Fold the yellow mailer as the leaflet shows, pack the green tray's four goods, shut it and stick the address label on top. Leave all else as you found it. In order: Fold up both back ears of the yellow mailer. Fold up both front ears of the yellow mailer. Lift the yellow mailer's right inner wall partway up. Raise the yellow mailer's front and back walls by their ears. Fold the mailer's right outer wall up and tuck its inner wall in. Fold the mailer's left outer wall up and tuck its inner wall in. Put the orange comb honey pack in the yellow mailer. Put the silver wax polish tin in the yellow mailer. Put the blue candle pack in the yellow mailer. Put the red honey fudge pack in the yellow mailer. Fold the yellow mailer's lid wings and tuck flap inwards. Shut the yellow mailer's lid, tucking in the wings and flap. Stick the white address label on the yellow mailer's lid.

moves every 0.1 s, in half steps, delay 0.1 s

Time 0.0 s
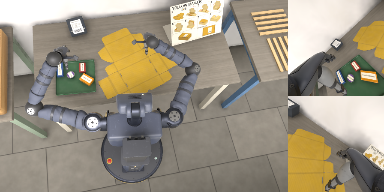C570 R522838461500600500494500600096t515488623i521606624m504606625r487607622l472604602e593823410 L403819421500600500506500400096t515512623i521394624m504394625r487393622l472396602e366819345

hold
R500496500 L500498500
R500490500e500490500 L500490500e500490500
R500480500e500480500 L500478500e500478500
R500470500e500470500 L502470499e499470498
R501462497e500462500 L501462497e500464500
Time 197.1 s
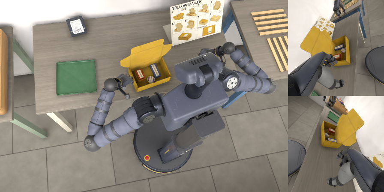C570 R615840428500600499402501522049t515503625i515590626m506544574r490540566l479539560e694803373 L493834381500600500434500425058t515490625i521417625m504416626r487416622l472414609e450811295

B478500494
hold
hold
hold
hold
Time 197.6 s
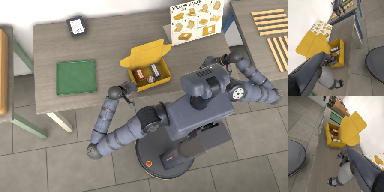C570 R620841418500600499403501524049t515503625i515590626m506544574r490540566l479539560e699803361 L497835373500600500432500426058t515490625i521417625m504416626r487416622l472414609e454811287

hold
hold
hold
hold
Li500499500
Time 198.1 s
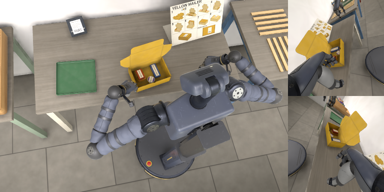C570 R620841418500600498403501523049t515503625i515590626m506544574r490540566l479539560e699803361 L497835373500600500432500426058t515490625i521417625m504416626r487416622l472414609e454811287

Lt499504500i499495501m500509496r501504499
Lt499512500i497487500m501524485r501520492l502513500
Lt500518499i496483499m502537463r502540471l505535490
Lt501518498i496485498m502528457r502537454l507546466
Li497491498m501514471r502521456l504530454
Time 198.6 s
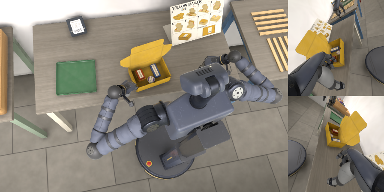C570 R620841418501600498403501523049t515503625i515590626m506544574r490540566l479539560e699803361 L497835373500600500432500426062t515501625i518404626m505443608r488439611l475431608e454811287

Lt500505499
Lm500501494l499499484
Lr500500497l500499495
R490496507502496504500t500497500i500503500 L498496510504504498500t500489502i500506502l501500497
R467484520507486510500 L494486534514514496500i500511501l501500498
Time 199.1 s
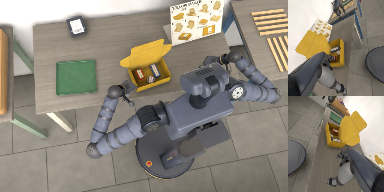C570 R620841418501600498403501523049t515503625i515590626m506544574r490540566l479539560e699803361 L497835373500600500432500426071t515512623i515395624m506456575r490460567l478461561e454811287

R448474531512478516500 L490478553522520494500t500493501i500511501
R440472537514476520500 L489476561525522493500t500497500i500504500
R440472537515476522500 L488478559527524492500t500498500i500501500
R444472535515474522500 L487478557527524492500t500501500i500502500
R444472535515474522500 L488478554525524493500t500496501i500508501m500500499r500499499l500500499
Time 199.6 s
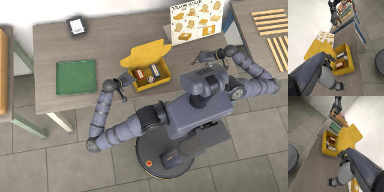C570 R606835427486599507401485504053t515501625i515593626m506544574r490540566l479539560e699799376 L495829387507598518421517441055t515501625i515406626m506457575r490460566l479461560e452814295

R444474537515476522500 L486478555525524493500t500501500i500501500r500499500l501500500
R444476537514476520500 L485478558525524493500t500494500i500505500r500500499l500500499
R444476537514476520500 L485480558527524492500t500489500i500509500m501500497r500500497l500500497
R446476536515476522500 L484482556527524492500t500503499i500496499m500500501r500500501l500500501
R448476535515474522500 L482482555525524493500t500504499l500500501
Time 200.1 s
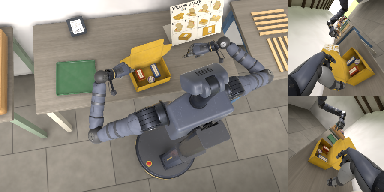C570 R591827437465593514408468478053t515501625i515593626m506544574r490540566l479539560e691805391 L492823403521590538412534467045t515495625i515414626m506456573r490460565l479461558e453820309

R449476537514474520500 L482482555525524493500m500500502r500500502
R447476538514476520500 L482482555525522493500i500497500
R447478538514476520500 L480484556525522493500
R450480539516476519500 L480484556525524493500
R452480538516476519500 L484488547522520494500
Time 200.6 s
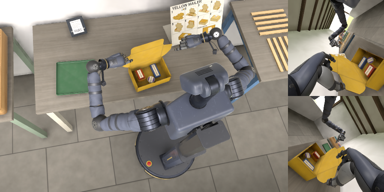C570 R575821447444582515424456453053t515501625i515593626m506544574r490540566l479539560e673818404 L487818419538577552411546497053t515499624i515406625m506457574r490460566l478461559e457824327

R452480538514476520500 L491494524512510497500
R460484532511480519500
R479490516507488510500 L499498498
R495496503
hold
